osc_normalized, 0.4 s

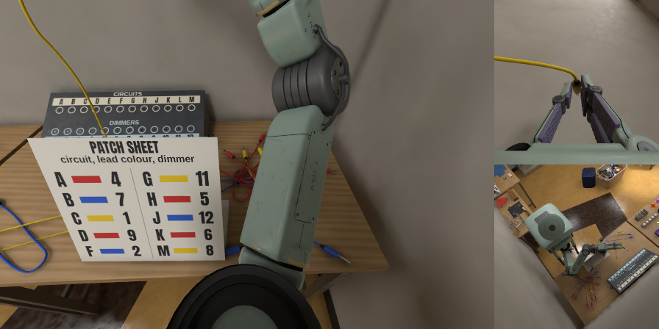R 710 272 1521, 63 76 18, -12 -13 98, 15. Base. Head -2 47. Camera 236 -3 1313, 68 -2 -73, -4 -100 0

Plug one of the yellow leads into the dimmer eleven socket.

[0.000, 0.000, 0.000, 0.000, 0.000, 0.000, 0.99, 0.000, 0.000, 0.000, 0.000, 0.000]
